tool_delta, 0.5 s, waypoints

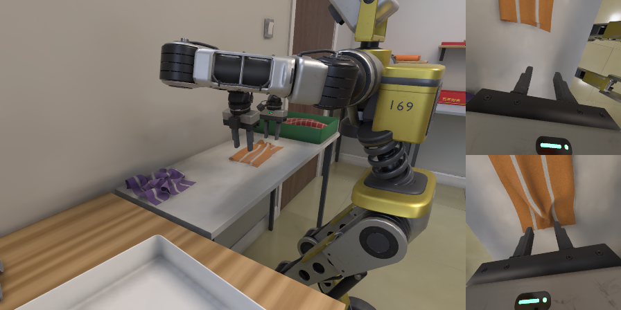R 173 366 1204, -3 100 -6, -82 1 57, 41. L 38 303 890, 11 98 15, 80 0 -60, 42. Base. Camera 413, 0 35 94, 100 -1 0

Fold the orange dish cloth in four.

R497507498499500500490 L416528474499500500500 B500500500
